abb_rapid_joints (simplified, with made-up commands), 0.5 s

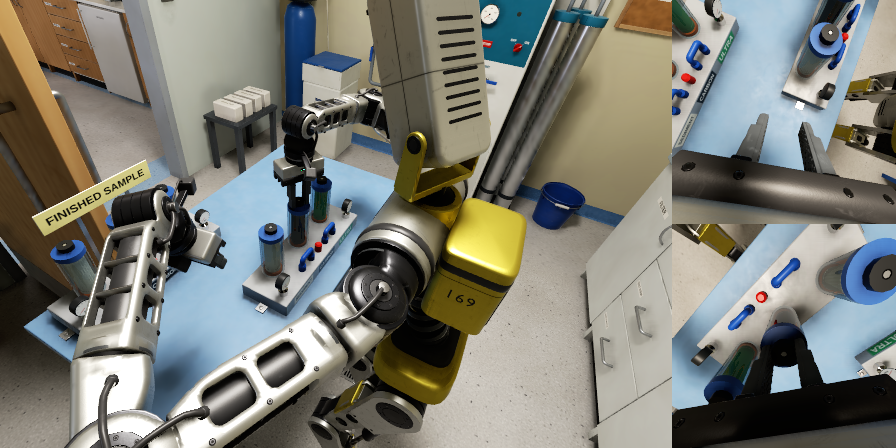R joints 93 33 -80 117 -83 99 -67, 355 -87 184, 0 0 -100, 47 88 0, 27. L joints 107 73 -93 122 -65 74 -30, 368 202 224, 9 -46 -88, -98 -19 0, 39. Torso joints 438. Base. Camera -17 498 717, 31 -69 -66, -88 -47 8
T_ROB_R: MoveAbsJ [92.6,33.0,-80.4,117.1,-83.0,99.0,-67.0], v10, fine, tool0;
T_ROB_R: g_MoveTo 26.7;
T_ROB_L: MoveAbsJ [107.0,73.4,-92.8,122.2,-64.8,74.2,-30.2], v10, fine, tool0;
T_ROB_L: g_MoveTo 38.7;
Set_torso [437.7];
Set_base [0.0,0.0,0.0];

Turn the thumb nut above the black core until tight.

T_ROB_R: MoveAbsJ [94.5,33.3,-82.9,117.5,-82.4,96.9,-4.9], v20, fine, tool0;
T_ROB_R: g_MoveTo 0.0;
T_ROB_L: MoveAbsJ [106.7,73.5,-93.0,122.4,-65.0,73.9,-30.2], v10, fine, tool0;
Set_torso [439.7];
Set_base [-0.1,0.0,0.0];
